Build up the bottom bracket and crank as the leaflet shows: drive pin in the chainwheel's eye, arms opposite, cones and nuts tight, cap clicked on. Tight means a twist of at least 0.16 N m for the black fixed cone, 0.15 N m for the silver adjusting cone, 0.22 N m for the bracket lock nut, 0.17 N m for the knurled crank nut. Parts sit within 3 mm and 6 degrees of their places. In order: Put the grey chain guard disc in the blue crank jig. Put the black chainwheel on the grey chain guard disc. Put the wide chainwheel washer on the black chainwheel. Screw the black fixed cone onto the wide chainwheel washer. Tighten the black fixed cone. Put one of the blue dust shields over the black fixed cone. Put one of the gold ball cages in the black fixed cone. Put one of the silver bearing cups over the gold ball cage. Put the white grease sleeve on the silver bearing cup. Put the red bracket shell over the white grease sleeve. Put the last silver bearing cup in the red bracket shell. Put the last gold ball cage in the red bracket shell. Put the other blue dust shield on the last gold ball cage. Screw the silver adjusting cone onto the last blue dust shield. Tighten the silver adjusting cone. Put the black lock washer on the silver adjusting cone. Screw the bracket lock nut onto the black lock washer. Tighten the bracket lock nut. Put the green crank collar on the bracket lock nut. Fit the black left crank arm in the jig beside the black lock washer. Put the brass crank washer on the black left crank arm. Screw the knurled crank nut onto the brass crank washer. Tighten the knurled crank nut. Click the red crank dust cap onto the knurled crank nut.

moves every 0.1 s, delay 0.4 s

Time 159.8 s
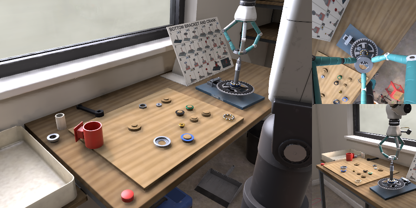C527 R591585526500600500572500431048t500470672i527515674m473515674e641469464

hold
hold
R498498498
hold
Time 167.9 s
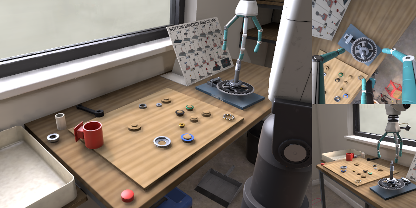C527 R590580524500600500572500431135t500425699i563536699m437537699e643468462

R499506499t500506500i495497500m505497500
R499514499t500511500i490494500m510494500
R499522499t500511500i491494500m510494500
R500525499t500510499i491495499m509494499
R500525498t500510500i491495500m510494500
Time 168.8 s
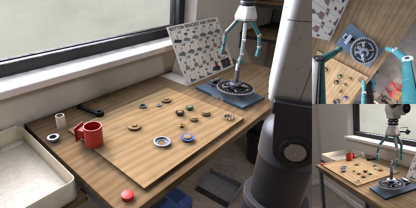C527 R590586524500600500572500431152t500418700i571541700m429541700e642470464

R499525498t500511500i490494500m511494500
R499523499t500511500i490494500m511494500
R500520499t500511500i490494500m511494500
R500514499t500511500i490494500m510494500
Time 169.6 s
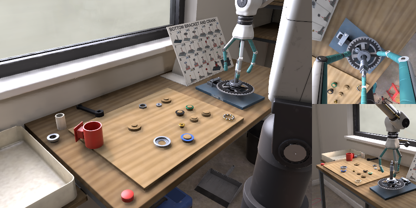C527 R590603524500600499572500431094t500446700i547527700m455526699e637476469

Rt500509498i489494498m513493498
R499501498t500504499i496498499m504498499
R499506498t500514497i483490496m516491496
R499511498t500496501i504502501m494503501
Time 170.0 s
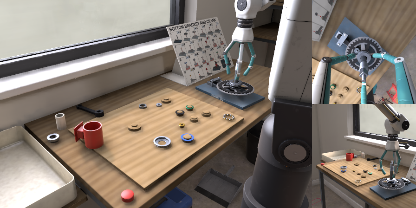C527 R590605524500600500572500431065t500462700i534519700m465520699e636477470

R499514499m493504502
R500514499
R500513499
R500510498
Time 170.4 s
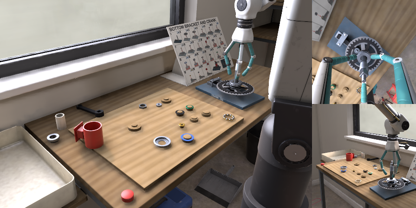C527 R590606524500600500572500431047t500469698i526515698m475515698e636477470

hold
hold
hold
hold
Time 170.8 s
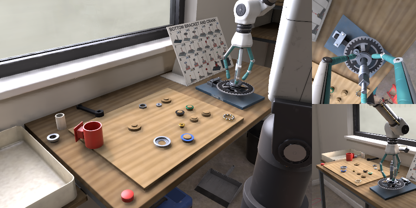C527 R590611524500600500572500431060t500464699i531518699m469518700e634479472

Rt500505500i496498500m505497500
hold
Rt500505500i496498500
Ri497498499m503498499
Rt500505499i494497499m506497499
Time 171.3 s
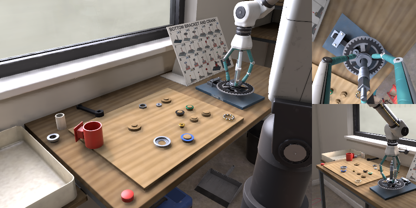C527 R590613524500600500572500431060t500464699i531518699m468518700e633479472

Ri494497499
Rm505497499
hold
Ri496497499
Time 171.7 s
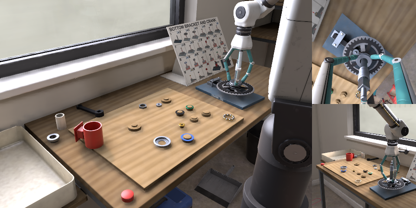C527 R590613524500600500572500431049t500469700i527516699m474515699e633479472

hold
Ri496496499
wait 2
R500499500
hold
R500499501
R500499501
R500499501
R501499501i497499500
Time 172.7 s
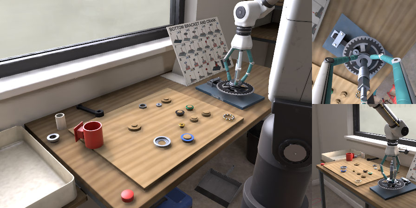C527 R590613524500600500572500431046t500470699i526515699m475514699e634479472

hold
hold
Ri499499500
Rt500500501i501500500m503499500
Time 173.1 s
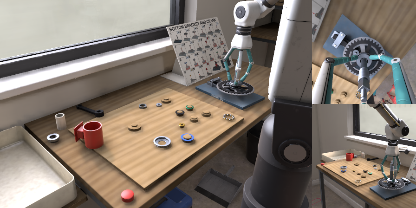C527 R590613524500600500573500431043t500472699i524513699m476514699e633480473

Rt500501500i500499500
Ri499500500
Ri500501500m503499500
Rt500500501m502499500
Rt500500501m501500500
Rt500500499i500499500m501500500
Rt500499499i501500500m499500500
R500500499t500498500i502500500m499501500
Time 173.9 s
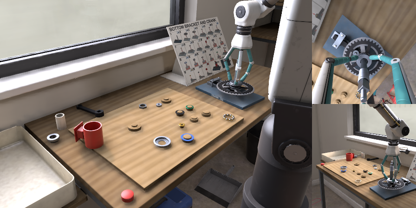C527 R591613525500600500572500431044t500472700i524514699m474514699e633480473

R500500499t500497500i502501500m498501500
Rt500497500i503502500m498502500
Rt500494500i506504500m495504500
Rm495504500
Rm497502500
Rt500498500
R499495498i501500500m501499500
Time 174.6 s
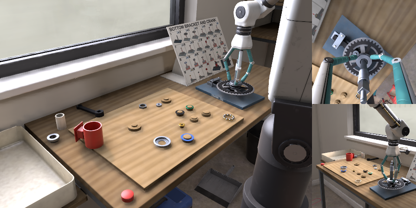C527 R591613525500600500572500431051t500468699i527515699m471516699e633480473

R499488498e504501497
R500483498
R499480499
R500484498
hold
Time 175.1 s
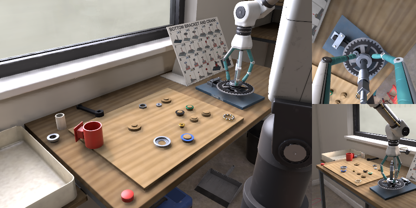C527 R591613525500600500573500431061t500463699i531518699m468519699e633480473

R500495499
hold
R499498499
hold
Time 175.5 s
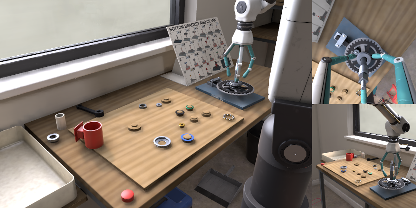C527 R591608525500600500572500431061t500463699i532518699m468518699e636478471

R499497498t500502500i498499500m502499500
R499488498t500504500i496498500m504498500
R500475498m504498500
R499457498t500504500i496498500m504498500
R500443498t500504500i496498500m504498500e515485484
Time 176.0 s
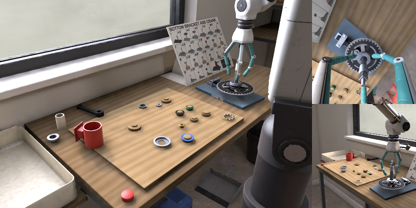C527 R591607525500600500572500431061t500463699i532518699m468518699e636478470

R499433498t500504500e516484482
R495433497t500509498i488493497m513493497e513485484
R477449490t500501500i499500500m501499500e502489495
R457470482i502501501e491498508
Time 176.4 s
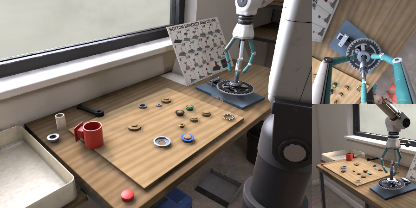C527 R591600525500600500572500431052t500467699i528516699m472516699e638475468

R441491476
R435503473t500499501
R433509472
R434511471
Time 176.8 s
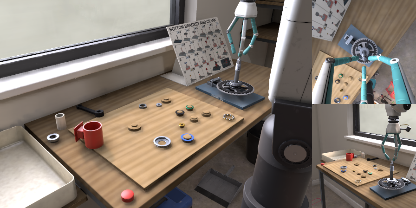C527 R589580524500600500572500431033t500475698i519511698m481511698e643469462

R433511471
R433511471500501500500
R433510472
R434510472
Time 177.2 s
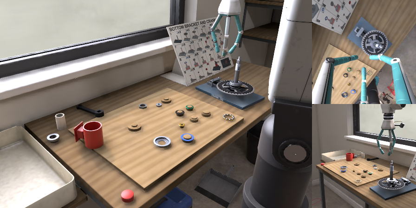C527 R569579517500600500573500431043t500471700i524514699m476514699e636471469

R434509472
R434509471
R434509471
R434509471
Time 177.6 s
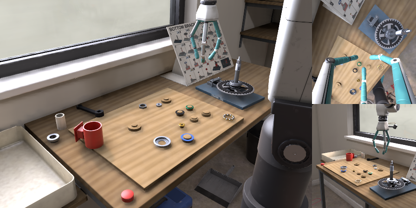C527 R547583508501600500572500431043t500471700i524514699m476514699e624478478

R434509471
R434509471
R434509471500501501500e441529507
R435509471
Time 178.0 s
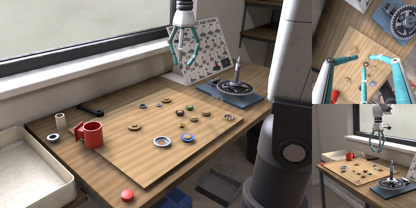C527 R525586500501600500572499431043t500471700i524514699m476514699e609489486

R435509472
R435509471
R434509472
R435508471
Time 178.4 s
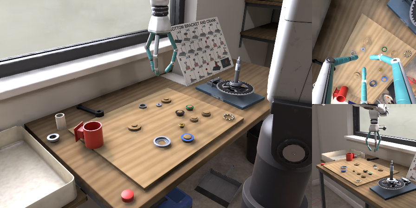C527 R503590491501600500572499430043t500471700i524514699m476514699e590500491

R435508471
R435509471
R435509472
R435509471
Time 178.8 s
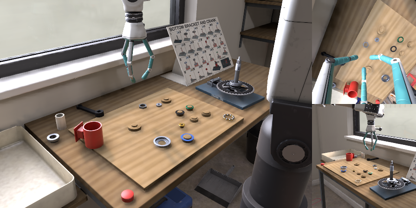C527 R481593483500600499571499430043t500471700i524514699m476514699e568508490

R435509471
R435509471
R436512472
R437514472
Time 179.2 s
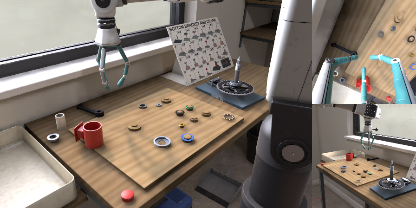C527 R461596475500600499571499430043t500471700i524514699m476514699e546514484

R442518474
R449522477
R465524484
R479524490
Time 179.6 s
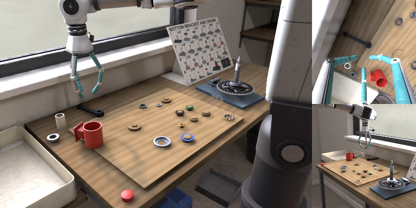C527 R437601465501600499571499430043t500471700i524514699m476514699e525517473

R492517496501501501500
hold
hold
hold
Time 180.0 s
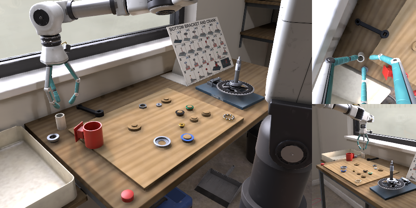C527 R419608458501600499571499430043t500471700i524514699m476514699e507519457

hold
hold
hold
R502498499
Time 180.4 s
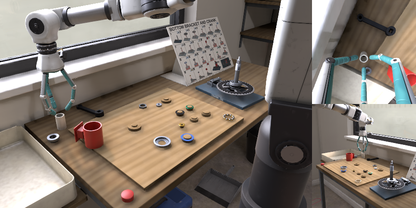C527 R416612457500600499571499429043t500471700i524514699m476514699e504520453

R503498499
hold
hold
hold
hold
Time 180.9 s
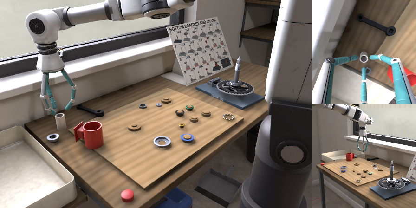C527 R416612458500600500571500429043t500471700i524514699m476514699e504520453

R501505498
R500512499
R501516499
R501516499
R501515498
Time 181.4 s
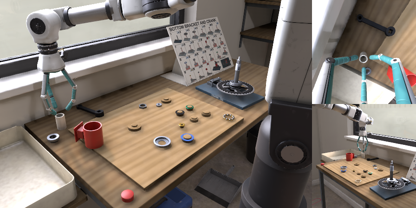C527 R417612458500600500571500429043t500471700i524514699m476514699e505520454

R501513498
R501509499
hold
hold
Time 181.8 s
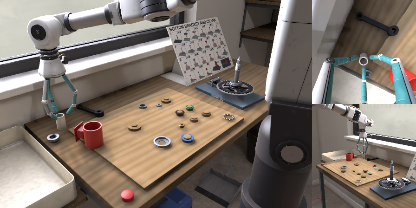C527 R417617458500600500571500429043t500471700i524514699m476514699e504522451

hold
hold
Rt500506500i496498500m504498500
hold
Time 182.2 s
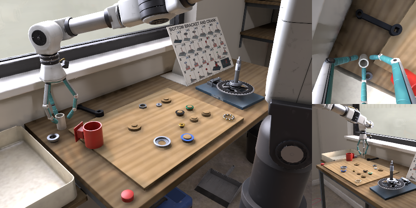C527 R416621458500600500571500429043t500471700i524514699m476514699e503524449

Rt500506500i496498500m504498500
Rt500506500i496498500m504498500
Rt500506500i496497500m504498500
Rt500506500i496497500m504498500
Rt500503499i498499499m502498499
Rt500506497i493496497m507495497
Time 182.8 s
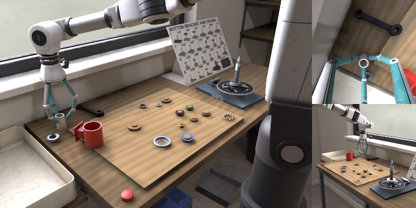C527 R416621458500600500571500429033t500478700i520512699m480512699e503524449

Rt500510496i487493495m513492495
Rt500512496i486491495m514491495
Rt500511497
hold
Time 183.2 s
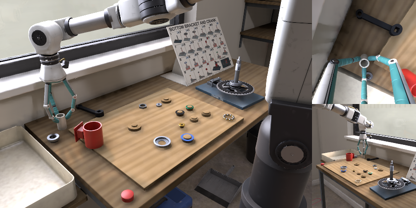C527 R416621458500600500571500429028t500481700i518511700m481512700e503524449

Rt500509497i489493496m512492496
Rt500507498i491494497m509494497
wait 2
R501491498
R501482498
R501469499
R504461500
R514458504
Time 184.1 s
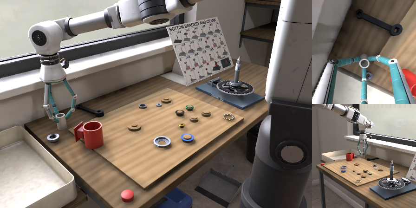C527 R416621458500600500571500429027t500482699i517510699m482511699e503524449

R527461508
R543465514
R555470519i490494497m511493497
R563474521t500509497i488493496m512492496
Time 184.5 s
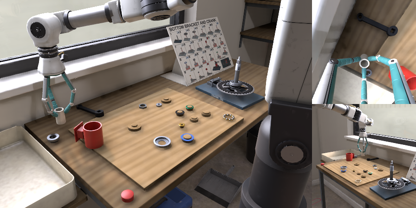C527 R416613458500600500571500429027t500482699i517510699m482511699e504521453

R565477522t500510498i487493496m513492496
R566479522t500510497i486492495m514491495
R565480523
R566481523
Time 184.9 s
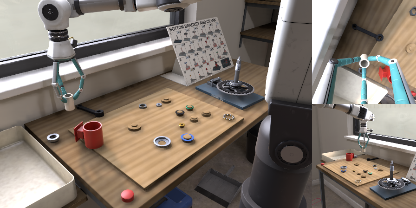C527 R428602462499600500571501429027t500482699i517510699m482511699e517517467

R566481523t500510497
R566482522
R566482523
R566482523
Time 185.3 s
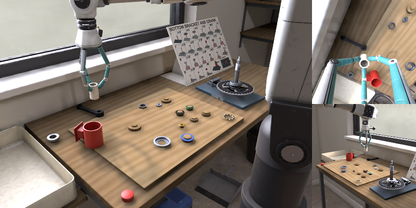C527 R449595470499600500571501429026t500482699i517511699m482511699e538514481

R566482523
R566483523
R566483523
R566483523
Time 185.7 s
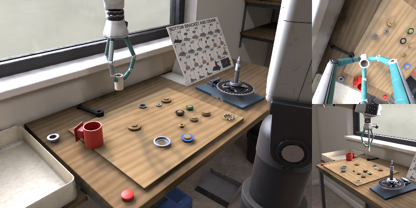C527 R471589477499600500571501429026t500482699i517511699m482511699e559510489

R566484523
R566484523
R566484523
R566484523
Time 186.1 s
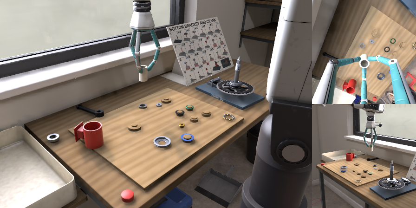C527 R493584485499600500571501429026t500483699i517511699m482511699e581502491

R566484523e557468479
R566483523
R566482523
R566482523
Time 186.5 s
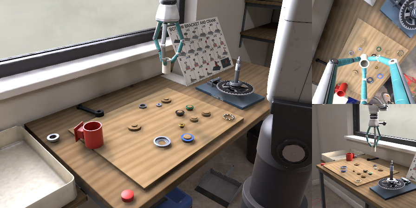C527 R512580492500600500571500429026t500482699i517511699m482511699e603492489

R566483523
R566485523i487492496m515492495
R566489523e538481468
R567494523e533487470
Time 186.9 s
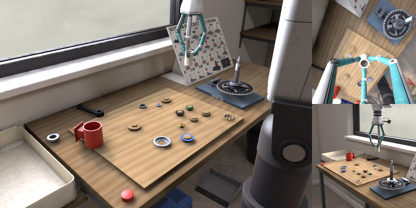C527 R536574501500600500571500429026t500482699i517511699m482511699e621481481

R567497523t500506499i491494497m510494497e529491472
R565500523e525493475
R560501522e520496479
R549501517t500507498i490495497
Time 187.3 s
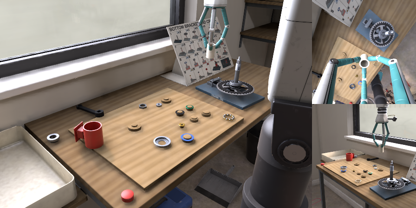C527 R558570509500600500571500429026t500483699i517510699m482511699e635472470

R536501512
R521500507501500499500
hold
hold
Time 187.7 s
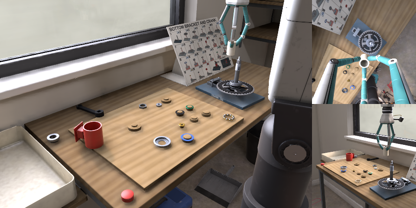C527 R580569516500600499571500429027t500482700i517510699m483511699e645469460

hold
hold
hold
hold
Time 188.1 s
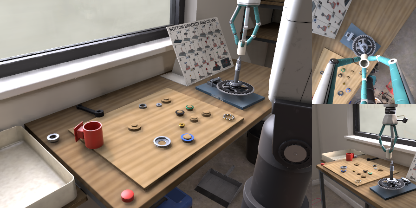C527 R590570520500600500571500429027t500482700i517510699m483511699e647468457

R498499498
R497499498
hold
Ri490496497m509493497
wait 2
